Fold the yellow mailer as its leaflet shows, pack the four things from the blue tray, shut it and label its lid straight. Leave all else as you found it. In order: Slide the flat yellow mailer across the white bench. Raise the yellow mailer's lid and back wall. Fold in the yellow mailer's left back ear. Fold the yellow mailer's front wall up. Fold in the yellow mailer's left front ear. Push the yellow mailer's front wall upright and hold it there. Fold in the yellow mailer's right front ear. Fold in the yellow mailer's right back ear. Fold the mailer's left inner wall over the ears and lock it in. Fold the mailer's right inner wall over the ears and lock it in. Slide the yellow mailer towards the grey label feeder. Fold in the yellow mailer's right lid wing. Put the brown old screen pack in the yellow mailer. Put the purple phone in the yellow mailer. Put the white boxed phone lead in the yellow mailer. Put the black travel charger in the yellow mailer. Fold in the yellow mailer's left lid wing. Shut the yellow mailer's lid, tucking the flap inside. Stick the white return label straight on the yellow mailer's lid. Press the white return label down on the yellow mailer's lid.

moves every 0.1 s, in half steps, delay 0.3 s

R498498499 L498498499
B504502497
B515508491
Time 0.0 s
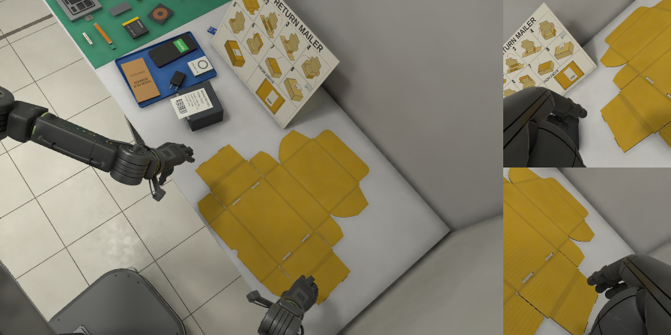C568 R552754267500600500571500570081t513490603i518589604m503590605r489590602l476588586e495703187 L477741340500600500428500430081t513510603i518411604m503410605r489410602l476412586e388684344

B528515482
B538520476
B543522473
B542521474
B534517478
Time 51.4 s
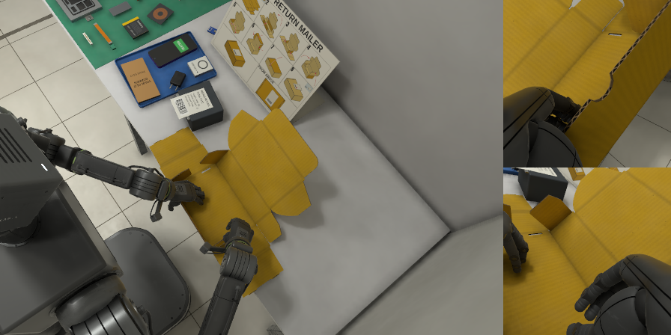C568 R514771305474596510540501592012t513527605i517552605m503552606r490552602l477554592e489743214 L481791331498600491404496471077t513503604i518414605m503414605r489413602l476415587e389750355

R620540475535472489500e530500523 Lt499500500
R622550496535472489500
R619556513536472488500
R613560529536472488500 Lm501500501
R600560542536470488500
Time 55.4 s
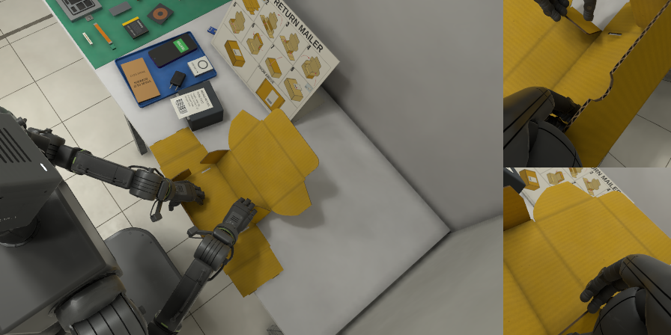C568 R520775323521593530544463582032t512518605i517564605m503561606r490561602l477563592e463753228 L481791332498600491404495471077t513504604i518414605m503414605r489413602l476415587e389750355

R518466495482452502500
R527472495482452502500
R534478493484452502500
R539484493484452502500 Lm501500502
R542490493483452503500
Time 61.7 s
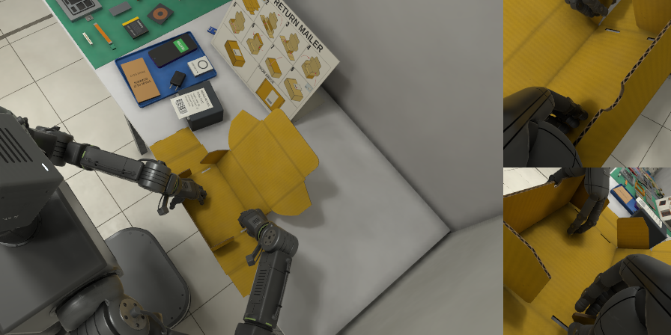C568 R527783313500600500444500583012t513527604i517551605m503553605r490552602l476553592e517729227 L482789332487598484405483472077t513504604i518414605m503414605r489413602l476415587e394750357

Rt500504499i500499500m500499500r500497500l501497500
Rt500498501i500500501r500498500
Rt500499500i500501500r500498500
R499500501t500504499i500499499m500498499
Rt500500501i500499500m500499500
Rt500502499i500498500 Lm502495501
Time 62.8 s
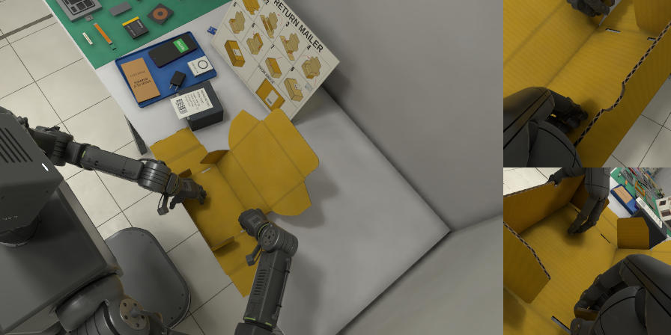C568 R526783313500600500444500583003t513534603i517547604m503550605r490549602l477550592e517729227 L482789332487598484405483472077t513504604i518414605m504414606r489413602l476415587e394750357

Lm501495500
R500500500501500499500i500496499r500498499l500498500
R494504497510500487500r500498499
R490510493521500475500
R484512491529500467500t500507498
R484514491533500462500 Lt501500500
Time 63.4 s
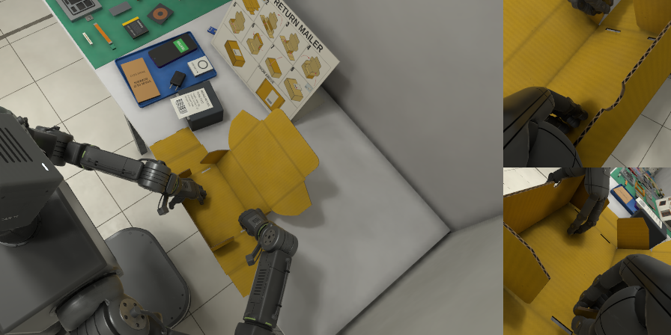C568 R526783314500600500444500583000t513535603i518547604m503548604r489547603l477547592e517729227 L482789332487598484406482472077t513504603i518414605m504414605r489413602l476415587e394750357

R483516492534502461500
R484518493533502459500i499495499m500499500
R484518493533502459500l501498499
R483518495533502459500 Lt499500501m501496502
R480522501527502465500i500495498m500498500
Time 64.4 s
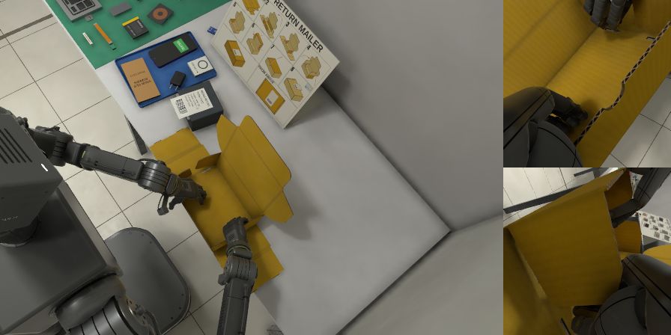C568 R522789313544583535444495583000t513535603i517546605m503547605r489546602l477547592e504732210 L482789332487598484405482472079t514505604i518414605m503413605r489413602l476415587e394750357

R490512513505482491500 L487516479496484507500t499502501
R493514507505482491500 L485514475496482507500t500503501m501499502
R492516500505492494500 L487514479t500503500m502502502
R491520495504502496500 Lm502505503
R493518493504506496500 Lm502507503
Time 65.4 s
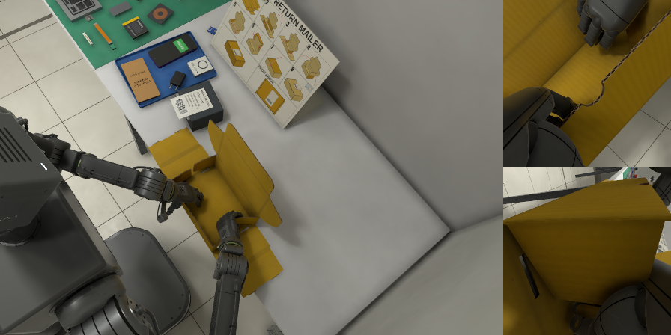C568 R519791318549576543439495579000t514534603i518548606m503546604r489545602l477545592e502736213 L480789329489598482409483462081t513508604i518414605m503408605r489413602l476415587e393751352

L494512495m500509502
L493496493m500510503e507496513
L494476489496502504500e542460598
L489462495496502504500m500510502e571424658
L486442500m500501500e600384691
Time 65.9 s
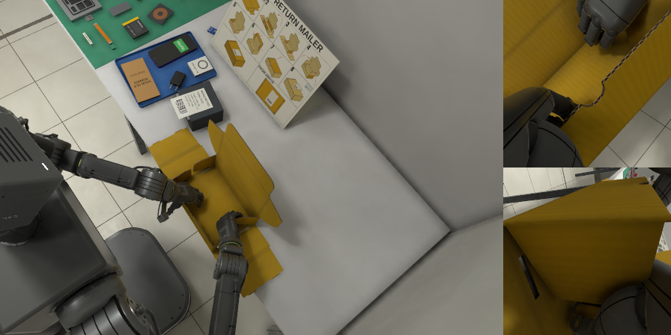C568 R519791318549576542439495579000t514534603i518548606m503546604r489545602l477545592e502736213 L480789329489598482409483462081t513508604i518414605m504411604r489413602l476415587e393752352

L480430506497498506500t500499500i500501500m499497498e617354679
L481414515500496506500t500492500i500507500m499501498r500506500l500505502e632322657
L484400526504494507500t500487500i500513500m500508499r500512500l501509504e634298629
L486410556509492505500t500495501i500502501m500500499r500508500l500506503e598298603
L486438591511490505500t500491501i500504501m500503500r500508500l500506502e545316581
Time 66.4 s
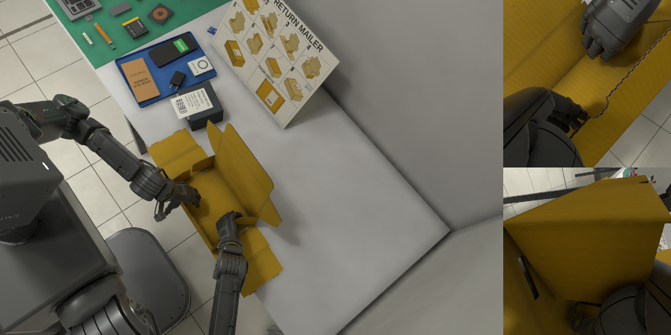C568 R519791318549576542439495579000t514534603i518548606m503546604r489545602l477545592e501736213 L479781327488597481409481464078t513507604i518414605m504419606r489413602l476415587e406738377

L488470618511488502500t500496500i500503500m500504500r500502500e489356564
L490492630511488502500t500499499i500503499r500503500e452398551
L495512633511490502500t500500499i500500499
L501530630511490502500i500498500
L509550621513490501500t500494500i500502500m500502500
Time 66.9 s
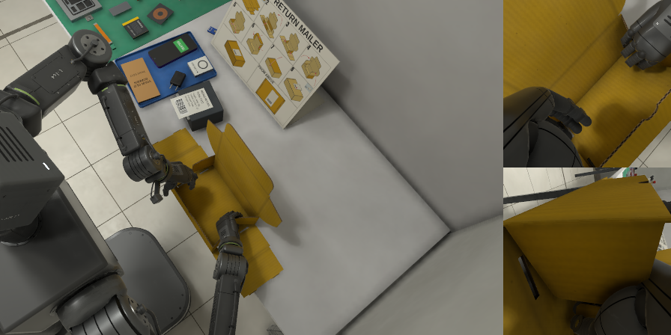C568 R519791318549576543439495579000t514535603i518548606m503546604r489545602l477545592e501736213 L477767339487598485411482458057t513494605i517425606m503424605r489426602l477425591e422703398

L517568610513490501500t500499500i500503500m500501500
L531582598511490500500t500496500i500502500m500501500
L546588588513492498500t500502500i500501500m500499500
L556578569513492498500
L558562549514492500500
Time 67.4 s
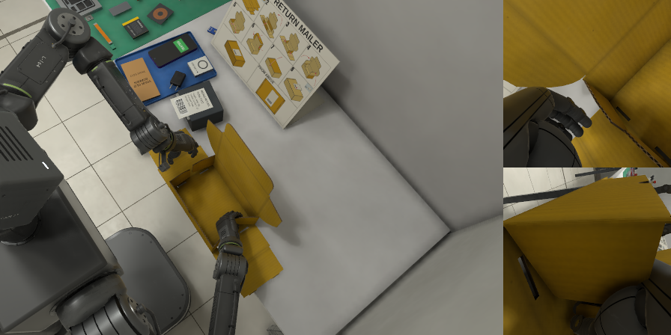C568 R519791318549576542439495579000t514535603i518548606m503546604r489545602l477545592e501736213 L477773364487599491415484451052t513492604i517427605m503428605r489427602l477426591e411696403

L548544528511492500500
L530532512
L514524502
L504522498
L496518493
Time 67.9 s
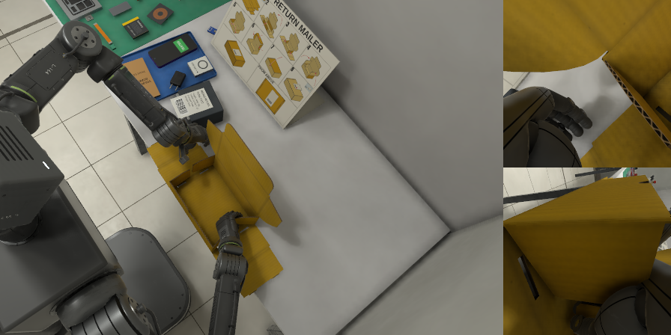C568 R519791318549576542439495579000t514535603i518548606m503546604r489545602l477545592e501736213 L487788378487599498418488445053t513493604i517427605m503427605r489427602l477426591e417703399

L488512489
L480506484500498500500
L474506481500496500500
L471506481499492501500i501504500
L471506481499490501500i501505500
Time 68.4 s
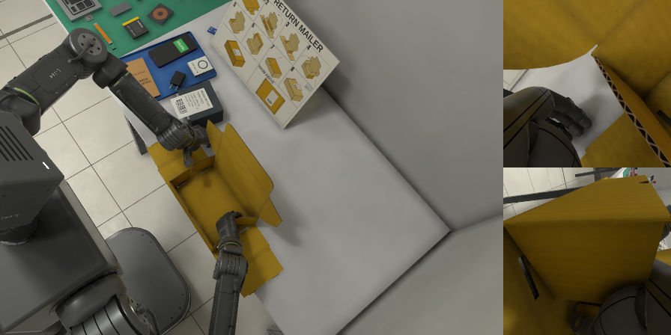C568 R519791318549576542439495579000t514535603i518548606m503546604r489545602l477545592e501736213 L488791378488599500418490443054t513493604i517426605m503427605r489427602l477426591e419705398

L476494485
L484478493t500501500r500499500l500499500e495484509
L484464496t500503500i500501501m500498500r500498500l501500500
L477456495i500499500m500498500l501500500
L467458491496502499500i500497500l500499500
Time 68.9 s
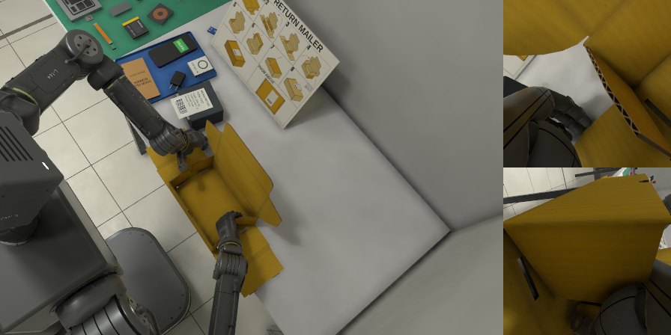C568 R518791318549576543439495579000t514535603i518548606m503546604r489545602l477545592e501736213 L484792375489599499421491440055t513493604i518426605m503426605r489427602l477426591e416707398

L461460488490506493500l500498500
L459462488483510486500
L456462489474516478500
L453466489468520473500
L449472487464520471500
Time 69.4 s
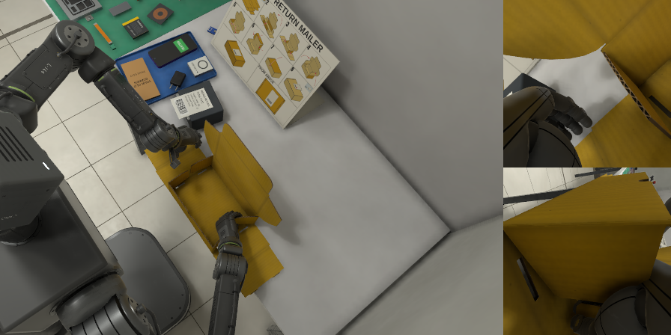C568 R518791318549576543439495579000t514535603i518548606m503546604r489545602l477545592e501736212 L479784374489599497421490440058t513496604i518426605m503425605r489425602l477424591e411702401

L446478485464522471500
L446486482464522471500
L446496482462522470500
L447506480464522469500
L447514480464522469500
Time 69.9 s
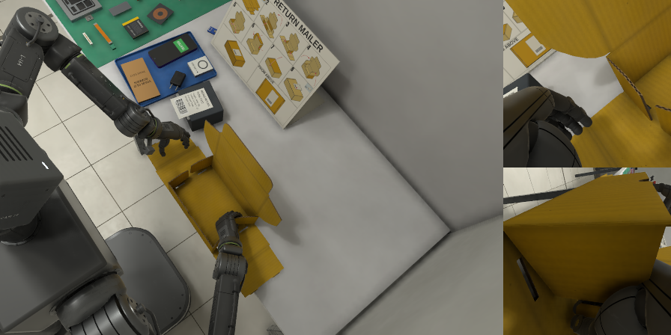C568 R518791318549576543439495579000t514535603i518548606m503546604r489545602l477545592e501736212 L470778371504597477412493452059t513496604i518425605m503425605r489425602l477425592e390697403

L448520479462522470500
L450522477467518471500
L453524477474512472500
L456522480482502475500
L458520483492490476500
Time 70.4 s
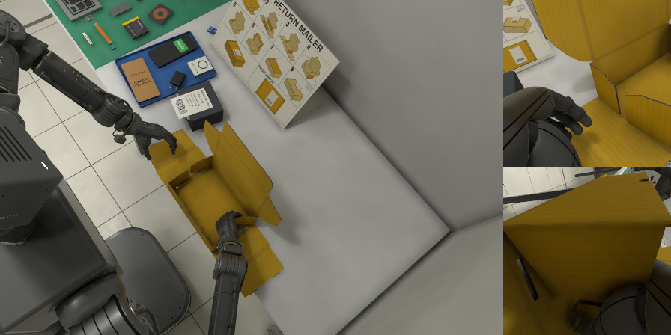C568 R518791318549576543439495579000t514535603i518548606m503546604r489545602l477545592e501736213 L460779367519586453406502467059t513496604i518425605m503425605r489425602l477425592e374697400

L461520483499482477500e420554425
L461520483505474477500e415556409
L457524481508468474500e409562384
L450528480509462473500
L447532480510458471500
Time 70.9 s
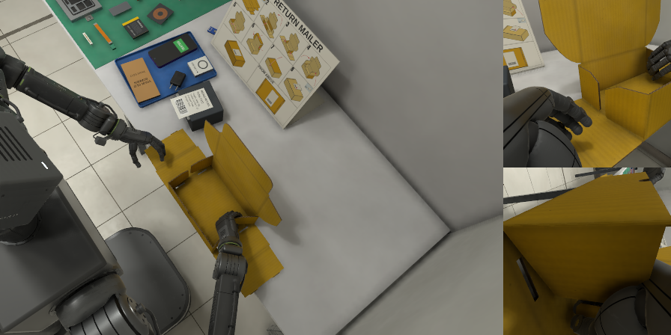C568 R518791318549576543439495579000t514535603i518548606m503546604r489545602l477545592e501736213 L452782362532575443407515468059t513496604i518425605m503425605r489425602l477425592e360707389

L447538480510456471500
L451542479510456471500
L457548479510458471500
L468552481510458469500
L477556484510458469500
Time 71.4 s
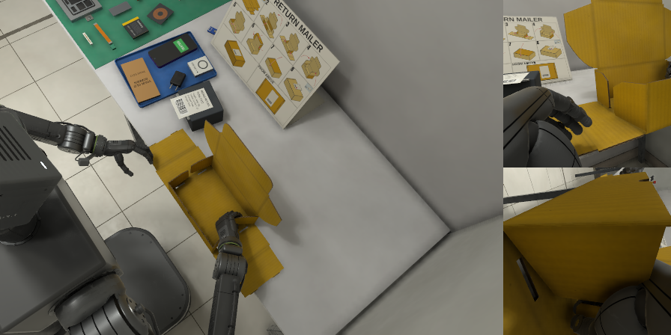C568 R518791318549576543439495579000t514535603i518548606m503546604r489545602l477545592e501735213 L445787359558569457421534449059t513496604i518425605m503425605r489425602l477425592e344720364

L488558486510458469500
L498560490510460469500
L508558494509460470500
L518552501509462470500
L531542508508462471500
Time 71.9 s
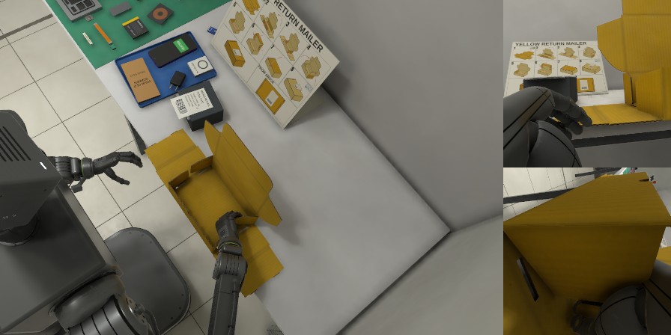C568 R518791318549576543439495579000t514535603i518548606m503546604r489545602l477545592e501736213 L439798357583554485452554432059t513496604i518425605m503425605r489425602l477425592e346735333

L541528512508468474500
L547516517505478483500
L550506520
L543500519
L532498516
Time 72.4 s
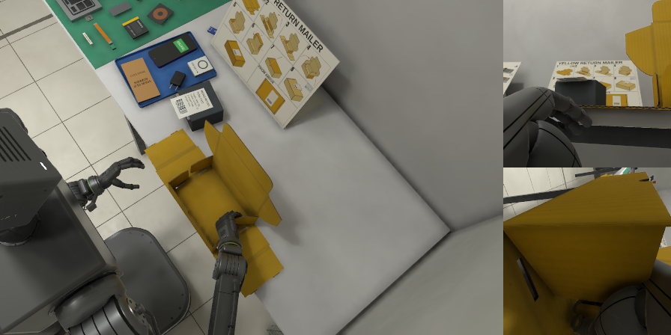C568 R518791318549576543439495579000t514535603i518548606m503546604r489545602l477545592e501736213 L443806359593536509482566427059t513496604i518425605m503425605r489425602l477425592e364747324

L520498511
hold
hold
hold
hold
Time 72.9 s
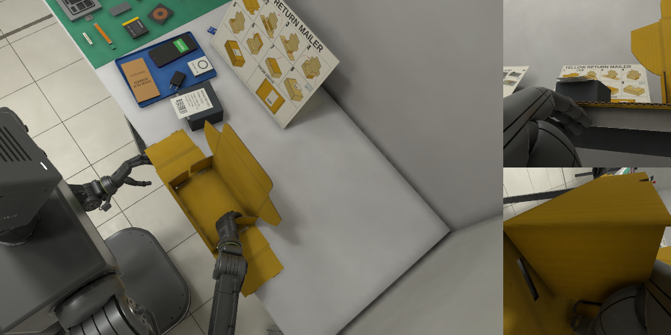C568 R518791318549576543439495579000t514535603i518548606m503546604r489545602l477545592e501736213 L450807362593534513486566427059t513496604i518425605m503425605r489425602l477425592e368749324

L497472509510512507500e465486522
L495446517522522512500e438472540
L495428517532530516500
L498426514536532517500
L502426507536532517500i499499500
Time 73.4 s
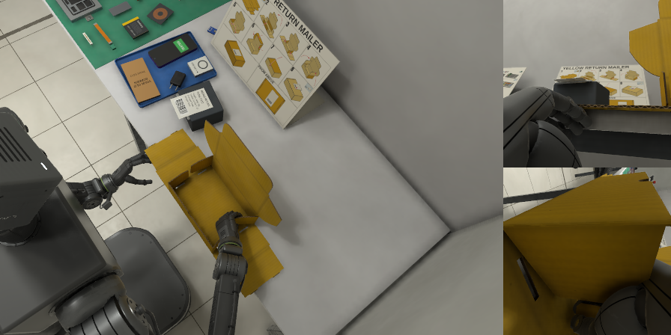C568 R518791318549576543439495579000t514535603i518549606m503546604r489545602l477545592e501736213 L450803363593536510481569430058t513496604i518426605m503425605r489425602l477425592e364747327

L509428503537532519500r500499500
L514430497537532519500i500498500
L518434492539534517500i500497500
R500518497 L522436488539534517500
L525438482537534519500i501497499
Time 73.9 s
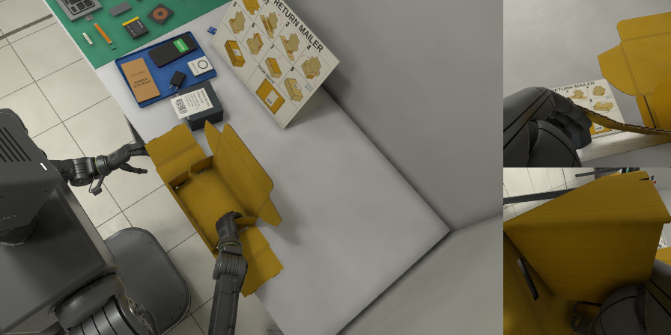C568 R518791318549576542439495579000t514535603i518548606m503546604r489545602l477545592e501736213 L450789365588547500458579456058t513496604i517427606m503425605r489425602l477425592e352739337

L532438475535536519500
L540440466530538518500
L548444455525542518500
L555450447522544518500
L556460443520546519500
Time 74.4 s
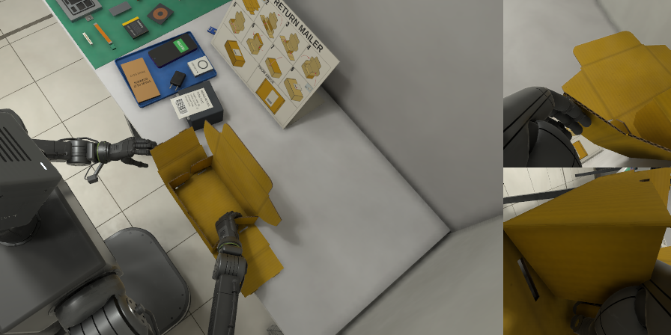C568 R518791318549576543439495579000t514535603i518548605m503546604r489545602l477545592e501736213 L455779362582557494442580485059t513496604i517425605m503425605r489425602l477425592e347732347

L555468447519546521500
L548480455518546522500
L543490466518546522500i501499501
L535500475516544524500
L532508481516544526500
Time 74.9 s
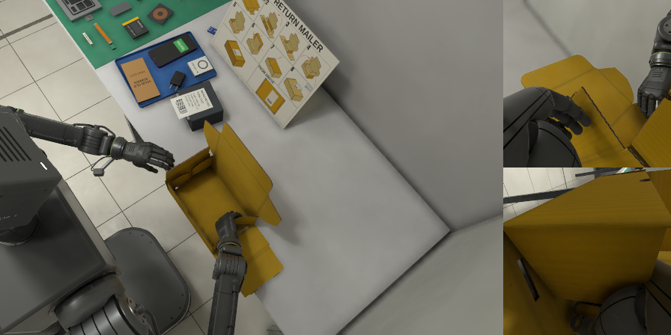C568 R518791318549576543439495579000t514535603i518548605m503546604r489545602l477545592e501736213 L465770351570569480433572515059t513496604i518424605m503425605r489425602l477425592e352726367

L529514486515544528500
L529520489516544529500i501499500
L527520492519542529500
L527520492524538530500t500499500i500500499m500501500r500501500
L524520492529534533500t500496500
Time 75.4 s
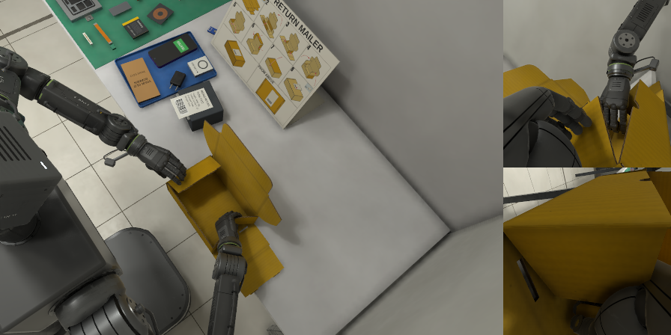C568 R518791318549576543439495579000t514535603i518548605m503546604r489545602l477545592e501736213 L471771345550581470431558543059t513496604i518425606m503425605r489425602l477425592e371716390

L522520491532532533500t500491500i500503500m500503500l499500500
L520526494536528534500t500499500i500501500m500501500r500501500
L518532495536524534500t500501500i500503500m500502500r500503500l500502500
L516536498535520530500t499496500m500501500r500507500l500505500
L514540500529514525500t500490500i500504501m500501501l500504499
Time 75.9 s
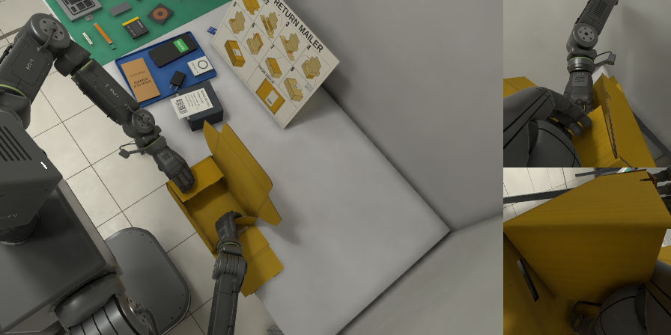C568 R518791318549576543439495579000t514535603i518548605m503546604r489545602l477545592e501736212 L476776343523594476436533569053t513493605i518427605m503427605r489426602l477426592e404697403

L508536500523510519500t500488499i500505500m500502500l499501499
L506532500519508515500t500493499i500502500
L504522498t499495500m500501500
Lt499495500i499501500
Lt499491500i499504500m500504501r500504500l500504500
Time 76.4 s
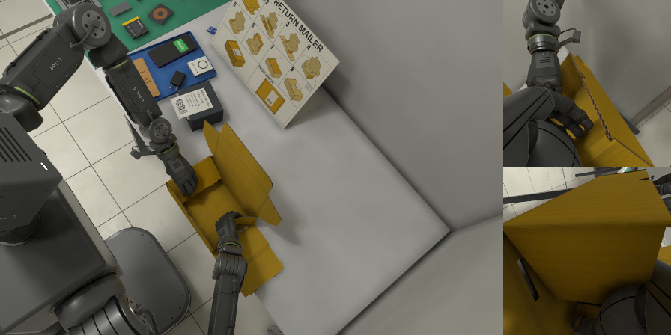C568 R518791318549576542439495579000t514535603i518548606m503546604r489545602l477545592e501736213 L477782344506599492439510579047t514489604i518431605m503429605r490432602l477431592e425686401

Lt499493499i499503500m500503500
Lt498495500i500502500
Lt498497500i500500501
L503506494t498496500i500501500r500501500
L501510496500500500500t499493499i500502500m500501500
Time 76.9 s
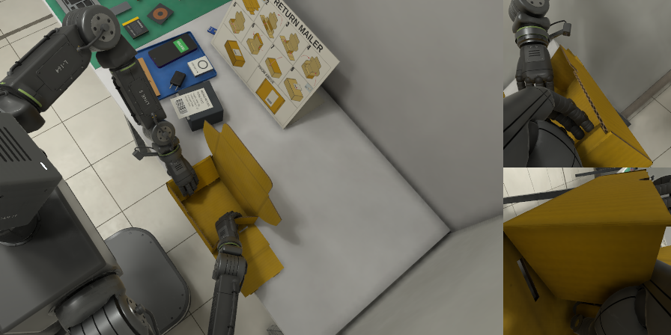C568 R518791318549576542439495579000t514535603i518548606m503546604r489545602l477545592e501736213 L477783344503600496440505580042t514487604i518433605m503432605r489435602l477434592e431683398

L500514497t499490499i500503499m500502500
L500518497501500501500t500484497i499506499m500503499r500502500
L497520497t500484497i499506499r500503499
L497520497501500501500t500483497i499509499m500505500l500503500
L499520499t500483497i500509499m500505500r500503500
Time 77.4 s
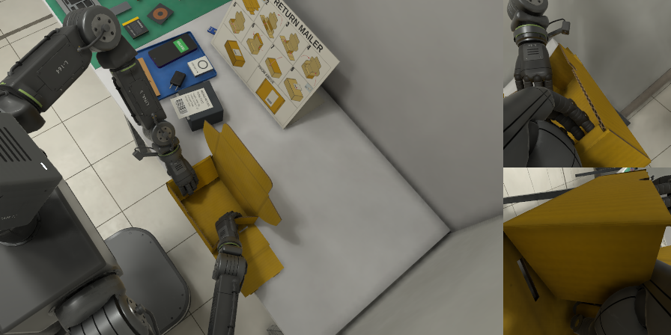C568 R518791318549576543439495579000t514535603i518548606m503546604r489545602l477545592e501736213 L477784345503600496440504580039t513486604i518435605m503433605r490436602l477435592e431683398

L500520497501500501500t501483497i500510499m500505500l500503500
L500520497t501483496i500509498m500504499r500502500l500503500
L500518500497506497500t501482496i499509498m500504499r500503500l500503500
L499518501491510495500t502482495
L500516503487512490500t502482495m500502500r500503500
